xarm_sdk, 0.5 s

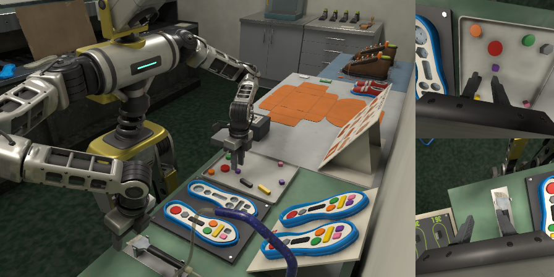R 326 -305 926, -29 -3 -96, -8 100 0, 50. L 325 185 864, 0 0 -100, 3 100 0, 30. Base. Camera 806 -603 1512, -53 68 -51, 79 61 -1
right.set_servo_cartesian([325.9, -305.4, 926.3, -179.8, -17.2, -175.5])
right.set_gripper_position(387)
left.set_servo_cartesian([325.0, 185.5, 863.9, 179.9, 0.3, 178.4])
left.set_gripper_position(234)
base.move(0.0, 0.0, 0.0)

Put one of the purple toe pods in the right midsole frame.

right.set_servo_cartesian([325.9, -305.5, 926.4, -179.8, -17.2, -175.5])
left.set_servo_cartesian([312.0, 211.7, 854.1, 179.9, 0.1, 178.3])
base.move(-0.1, 0.0, 0.0)
